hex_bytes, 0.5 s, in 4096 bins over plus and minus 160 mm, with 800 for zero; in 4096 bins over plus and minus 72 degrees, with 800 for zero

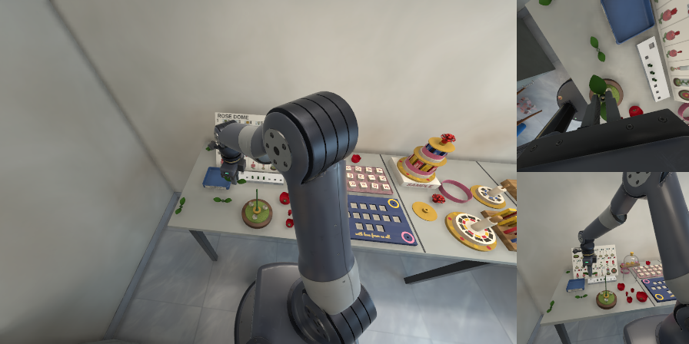R -91 560 425, -1 100 0, 26 0 96, 13. Base. Head 6 50. Camera 779, 0 77 64, 100 0 0

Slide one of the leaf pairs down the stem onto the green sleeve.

4708966D78097FC7E1E55800800800800800
